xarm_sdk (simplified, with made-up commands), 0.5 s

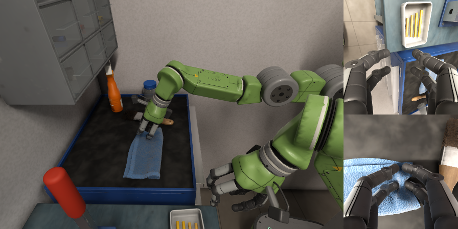R 782 -65 25, 44 7 -90, 18 -98 0, 4, tips 18 -10 147, 18 10 147, -18 14 148, -18 -11 145. L 499 171 95, 41 0 -91, 90 19 40, 38, tips 18 27 147, 18 -27 147, -18 -27 146, -18 27 147. Camera 561 414 502, 18 -77 -61, -98 -22 -1
right.set_servo_cartesian([782.0, -65.0, 24.7, 179.7, -26.4, 10.3])
right.set_gripper_position(24)
right.move_thumb(18.0, -9.7, 146.7)
right.move_index(18.4, 9.9, 146.8)
right.move_middle(-18.4, 13.7, 147.9)
right.move_ring(-18.4, -11.1, 145.1)
left.set_servo_cartesian([498.6, 170.8, 95.0, 156.4, 4.3, 100.1])
left.set_gripper_position(257)
left.move_thumb(18.4, 27.0, 146.7)
left.move_index(18.4, -27.2, 146.6)
left.move_middle(-18.4, -27.0, 146.4)
left.move_ring(-18.4, 27.1, 146.8)

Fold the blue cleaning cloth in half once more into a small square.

right.set_servo_cartesian([781.3, -61.3, 17.9, 179.5, -26.3, 10.4])
right.set_gripper_position(0)
right.move_thumb(18.0, -1.4, 146.9)
right.move_index(18.4, 1.5, 147.0)
right.move_middle(-18.4, 8.3, 146.2)
right.move_ring(-18.4, -6.5, 146.8)
left.set_servo_cartesian([498.8, 171.0, 94.9, 156.4, 4.3, 100.1])
left.set_gripper_position(255)
left.move_index(18.4, -27.2, 146.5)
left.move_middle(-18.4, -27.1, 146.3)
left.move_ring(-18.4, 27.2, 146.8)
